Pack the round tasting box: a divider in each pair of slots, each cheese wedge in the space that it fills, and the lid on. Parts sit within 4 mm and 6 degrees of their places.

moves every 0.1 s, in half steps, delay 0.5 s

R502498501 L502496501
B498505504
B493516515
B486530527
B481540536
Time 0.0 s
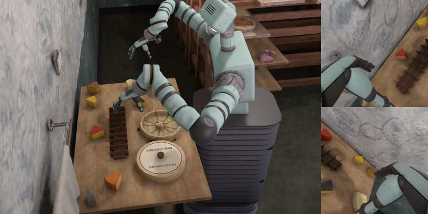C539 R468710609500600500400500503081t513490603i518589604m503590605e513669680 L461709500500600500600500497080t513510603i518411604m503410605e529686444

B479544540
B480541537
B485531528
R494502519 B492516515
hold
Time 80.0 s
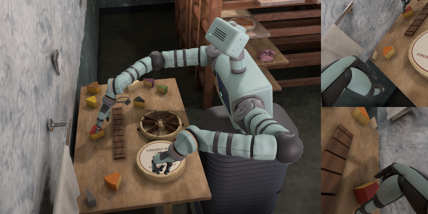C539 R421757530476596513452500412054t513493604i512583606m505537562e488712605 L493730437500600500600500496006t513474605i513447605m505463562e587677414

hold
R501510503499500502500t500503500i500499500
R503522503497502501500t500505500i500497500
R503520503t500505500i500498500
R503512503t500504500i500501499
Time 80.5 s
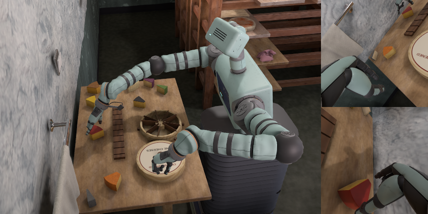C539 R413758529475595517444501417054t513493604i512583606m505537562e489712592 L493730438500600500600500496006t513474605i513447605m505463562e587677414

Rt500504500
R504498501t500505500i500503498
Ri500508498
Rt500504500
Rt500504500
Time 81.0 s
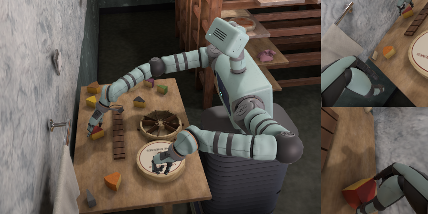C539 R413762529474595517444499417046t513498605i513578607m505537562e489714593 L493730437500600500600500496006t513474605i513447605m505463562e587677414

Rt500504500
Rt500504500
hold
Rt500503500
Rt500503500
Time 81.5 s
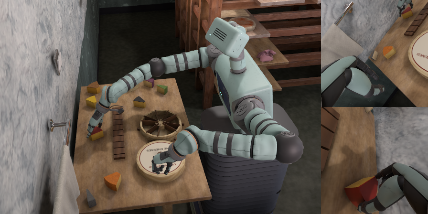C539 R413763529474595517444499417044t513503605i513582606m505537562e489715592 L493730437500600500600500496006t513474605i513447605m505463562e587677414

hold
hold
Rt500502500
R505496504
Rt500497500
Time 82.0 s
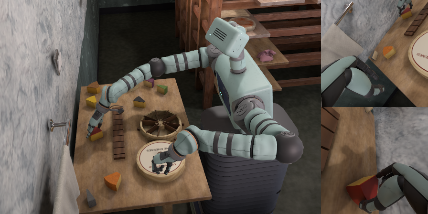C539 R413763529474595517444499417040t513508605i513584606m505537562e489715592 L493730437500600500600500496006t513474605i513447605m505463562e587677414

Rt500502500i500496501
Rt500507500i500491502m500500498
Rt500511499i500488502m500500497
hold
Rt501511499i501492501m500500497
Rt501512499i501494501
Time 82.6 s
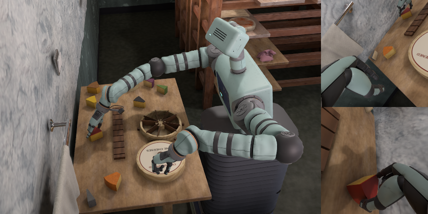C539 R413763529474595517444499417039t513509605i513584605m505537562e489715593 L493730437500600500600500496006t513474605i513447605m505463562e587677414

Rt501513499m500500497
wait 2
R512482507502494501500m500500498
R529464514502486501500e496480537
R559444525500470500500
R590432538498456499500m500501498
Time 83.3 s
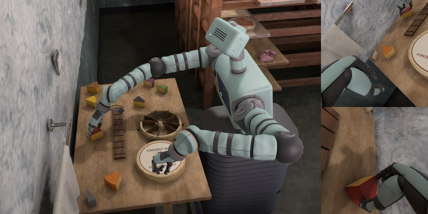C539 R413763529474595517444499417037t513508605i513578607m505537557e489715593 L493730437500600500600500496006t513474605i513447605m505463562e587677414

R610448548499446497500
R617472551501440498500
R620488550501438498500
R620494550501438498500
R619496552501438498500
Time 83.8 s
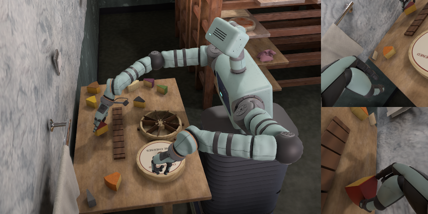C539 R422754532471595513458499409037t513509605i513578607m505537554e488711603 L493730437500600500600500496006t513474605i513447605m505463562e587676414

R617498551501438496500
R615498548501438496500
R607496545501442498500
R579496534499458497500e522496532
R549498522500474496500
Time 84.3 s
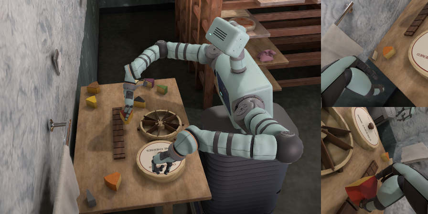C539 R454749545468595496513500401037t513509605i513578607m505538553e495711632 L493730437500600500600500496006t513474605i513447605m505463562e587677414

R526498510501486498500
R509496504
hold
R502496501501500498500
hold
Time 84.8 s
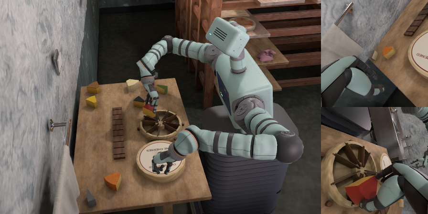C539 R481749556474595482558500418037t513509605i513578607m505538553e505712647 L494730438500600500600500496006t513474605i513447605m505463562e587677414

hold
hold
hold
hold
R500498500
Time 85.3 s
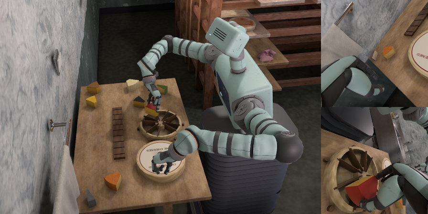C539 R483749556476595481561500421037t513509605i513578607m505538553e505712648 L493730438500600500600500496006t513474605i513447605m505463562e587677414

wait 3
R502500501
R502506501498500499500
R502510501
R502512501
R502514501t501512499i499495501
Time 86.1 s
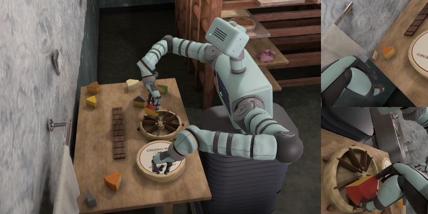C539 R482749556476595481561500421037t513509605i513579607m505538553e505712648 L493730438500600500600500496006t513474605i513447605m505463562e587677414

R502514501
hold
R503500503i500492501
hold
R502496501
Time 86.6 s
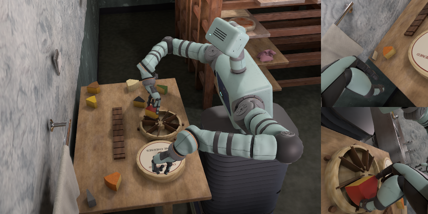C539 R482752556476595481561499421037t513509605i513579607m505538553e505714648 L493730438500600500600500496006t513474605i513447605m505463562e587677414

hold
hold
hold
R501506503
R501514503
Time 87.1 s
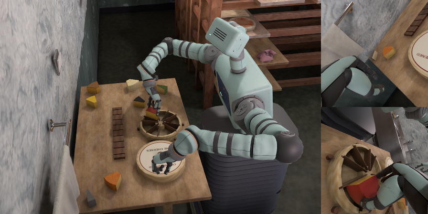C539 R482754556476595481561499421036t514510605i512580606m505538553e506715648 L493730438500600500600500496006t513474605i513447605m505463562e587677414

R502518501
R504518501
R504514501
R502508501t500511499i501491501
R502502501
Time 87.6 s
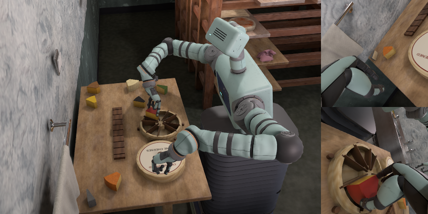C539 R482756556476595481561499421036t514511605i512580606m505538553e505716648 L493730438500600500600500496006t513474605i513447605m505463562e587677414

hold
hold
R502498501t500506500i500496501 L484498509496490500500t500505500i500495500
R502500501t501500500i499500500 L460500519492478499500t500511500i500489500
Rt500499500i500501500 L425510531488460497500t500516500i500484500e372594475
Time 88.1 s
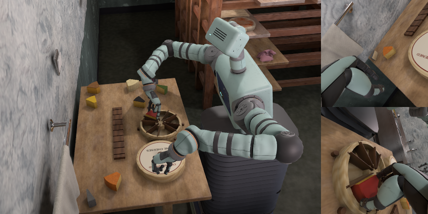C539 R482760556476595481561499421036t514511605i513579606m505538553e506719647 L493730438500600500600500496006t513474605i513447605m505463562e587677414

Rt500498500i500501500 L395520542482442497500t500518500i500482500e315610500
R501492503t500498500i500502500 L373536553478432496500t500519500i500482500
R500484506t500498500i500502500 L369552560477430493500t500518500i500483500
R497460523501512496500t500489500i500505499m500499503 L373558559476432490500
R496436543502526494500t500486500i500505499m500499506 L386560554478436489500
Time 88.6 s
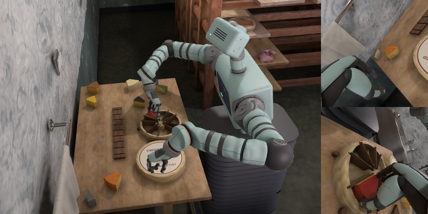C539 R482761556476595481561499421037t513510605i513581606m505538553e506719647 L487731440502600496600498508016t512481605i513440605m505463562e580682412

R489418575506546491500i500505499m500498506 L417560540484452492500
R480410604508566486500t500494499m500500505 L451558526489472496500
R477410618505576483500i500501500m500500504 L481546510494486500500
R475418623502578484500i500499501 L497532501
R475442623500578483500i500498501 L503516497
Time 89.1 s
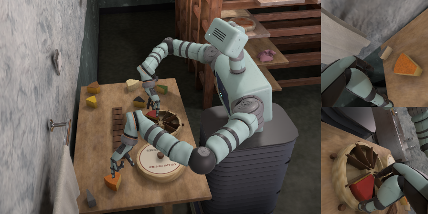C539 R481755559477596483555499417046t513502605i513585605m505537554e507716649 L453745453518597483575498566053t512505605i513415605m505463562e528704428

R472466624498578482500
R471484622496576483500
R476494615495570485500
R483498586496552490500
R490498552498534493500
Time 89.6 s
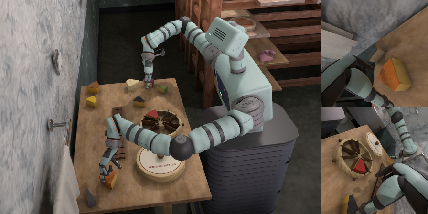C539 R475733590485599500493499400056t513493604i513587605m505536562e528694666 L443757458525595481560500580054t512506604i513415605m505463562e512710448

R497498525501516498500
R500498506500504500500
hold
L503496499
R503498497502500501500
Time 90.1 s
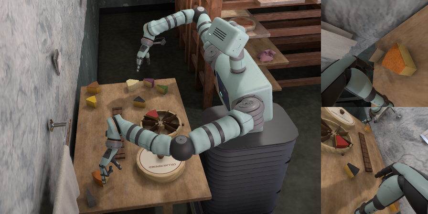C539 R469730619499600500436499423055t513493604i513585605m505536562e548681670 L443758458525595481560500580054t512506604i513415605m505463562e512711448

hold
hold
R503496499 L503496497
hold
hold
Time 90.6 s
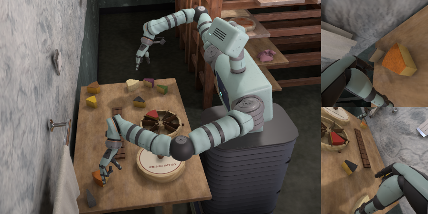C539 R469730621500600500433500426055t513493604i513585605m505536562e549680670 L443758458525595481560500580054t512506604i513415605m505463562e512711448

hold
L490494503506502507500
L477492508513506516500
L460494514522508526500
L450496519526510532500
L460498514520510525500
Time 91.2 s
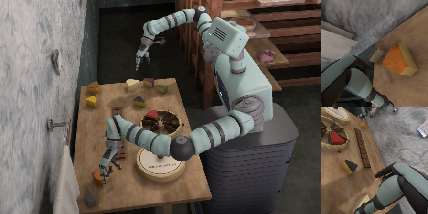C539 R469730621500600500433500426055t513493604i513585605m505536562e549680670 L443758458525595481560500580054t512506604i513415605m505463562e512711448

L477502508513506516500
L490500503
hold
hold
hold
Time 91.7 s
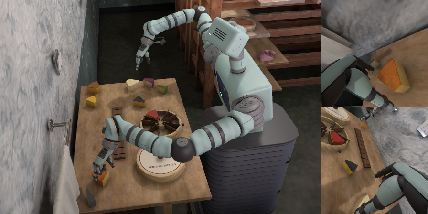C539 R469730621500600500433500426055t513493604i513585605m505536562e549680670 L434757461507600494565500576054t512506604i513415605m505463562e513712447

L504512500499500502500t500495500i500504500
L505526498
L505522498i500504500
L504514500502500501500t500496500i500504500
Lt500496500i500505500
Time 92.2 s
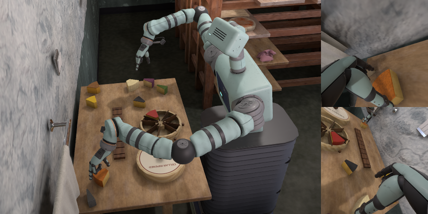C539 R469730621500600500433500426055t513493604i513585605m505536562e549680670 L430758463501600500567500575054t512506604i513415605m505463562e513713447

L503498499t500496500i500505500
Lt500496500i500504500
Lt500496500i500505500
Lt500496500i500505500
Lt500499500i500501500
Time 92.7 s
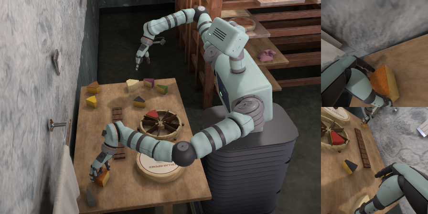C539 R469730621500600500433500426055t513493604i513585605m505536562e549680670 L430763463500600500567500574045t512500605i513421605m505463562e514716446

Lt500494500i500506500m500500499
Lt501489500i501510500m500500497
Lt501488500i501512500
Lt501487500i501513500m500500497
L504494500500502500500i500513499m500500497
L509482506500508500500
L515464512500518500500m500500497
L531444530500540500500
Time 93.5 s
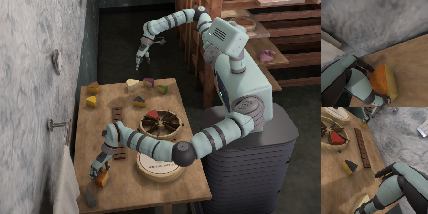C539 R469730621500600500433500426055t513493604i513585605m505536562e549680670 L430763463500600500567500574038t513496604i513427605m505463560e514716446

L548432547500564500500
L559448558500578500500t500486499m500500498
L561472563500584500500
L562486566503588499500
L564494566503588499500m500499498
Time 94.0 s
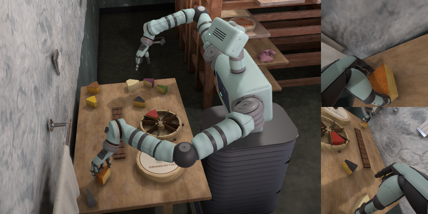C539 R469730621500600500433500426055t513493604i513585605m505536562e549680670 L432758465500600500575500566038t513496605i512428605m505463556e515715444

L564498566501588498500
L562498566501588498500
L561496567501588498500
L563496568503588499500
L563498568503588499500
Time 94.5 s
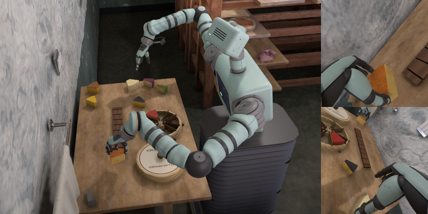C539 R469730621500600500433500426055t513493604i513585605m505536562e549680670 L448749482499600500600501496037t513496604i512428605m506463554e525713431

L562498566501588498500
L564496566501590498500
L563496568501590498500
L563498568501588498500
L563496568501588498500
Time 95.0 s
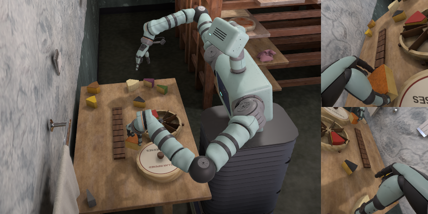C539 R469730621500600500433500426055t513493604i513585605m505536562e549680670 L465749501499600500564500423038t512496604i512428605m506462552e529717428

L563496568501588498500
L563496568501588498500
L564496566501588498500
L564496566501588498500
L561496563500584500500
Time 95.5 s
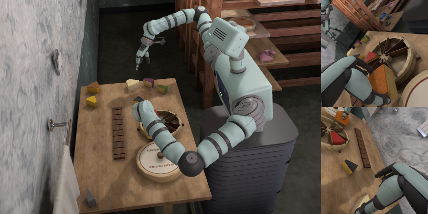C539 R469730621500600500433500426055t513493604i513585605m505536562e549680670 L482749519500600499485499401038t512495604i512428605m506462552e520720438

L557496557502576501500
L544498541502558501500
L526498526500536500500
L513496510500516500500
L506496500500504500500
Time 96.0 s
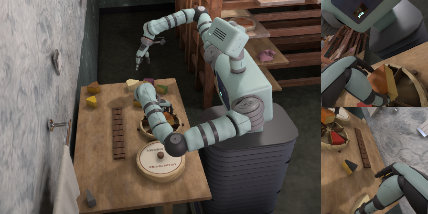C539 R469730621500600500433500426055t513493604i513585605m505536562e549680670 L499749538500600500416500446038t512495604i512428605m506462552e508719461

hold
Lt499487500i502513500
hold
L499498502
L497500503498498499500
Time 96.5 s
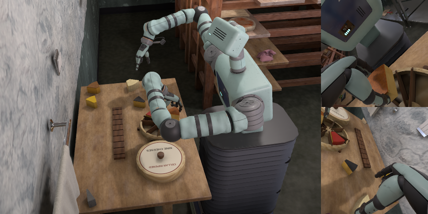C539 R469730621500600500433500426055t513493604i513585605m505536562e549680670 L507749546500600500402500482038t512495604i512428605m506462552e504716477

L499504502
L502506501
L503508499t502487500i500513499
L503512497
L503514497
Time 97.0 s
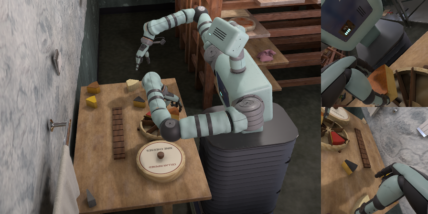C539 R469730621500600500433500426055t513493604i513585605m505536562e549680670 L507749547500600500402500482038t511496604i514428606m506462552e504716477

L503514499
hold
L503500499
hold
hold
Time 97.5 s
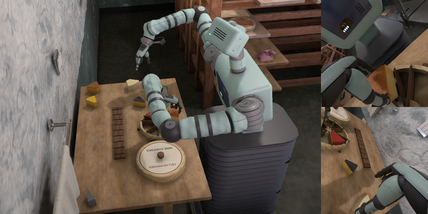C539 R469730621500600500433500426055t513493604i513585605m505536562e549680670 L507753547501600499402500481038t512496605i513428606m506462552e504718478

L501504496
L501514496
L503518499
L503518499
L503514499
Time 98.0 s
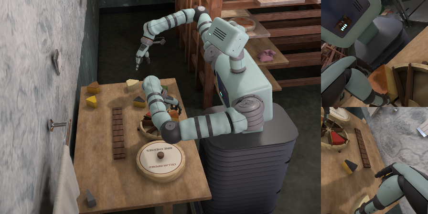C539 R469730621500600500433500426055t513493604i513585605m505536562e549680670 L507755547501600499402500481038t512496605i513428606m506462552e505720478

L503508499
Lt502486499
hold
hold
L501498498t500493500i500506500
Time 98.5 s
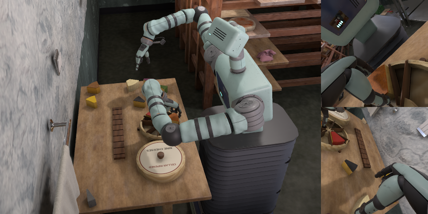C539 R469730621500600500433500426055t513493604i513585605m505536562e549680670 L507759547501600499402501481038t512496605i513428606m506462552e505723478

L501500498t499500500i500501500
Lt499501500i500499500
Lt499502500i500499500
L503492497t500502500i500498500
L503482497t500503500i500498500
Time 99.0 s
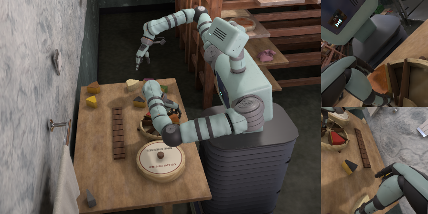C539 R469730621500600500433500426055t513493604i513585605m505536562e549680670 L507760547501600499402500481038t513496604i513428605m506462552e506724478

L503456499t500508500i500491500m500501504
L503434499i500490500m500502506
L503438499m500502506
L503454499t501502500m500500505
L503474499m500499504
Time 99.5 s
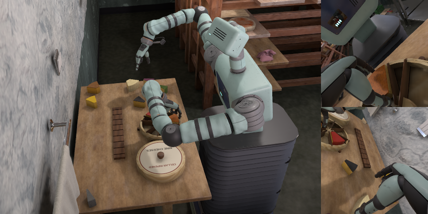C539 R469730621500600500433500426055t513493604i513585605m505536562e549680670 L507760547501600499402500481042t512499604i513425605m506462552e506724478

Lm500499503
hold
hold
L503496497m500500501
B500501499
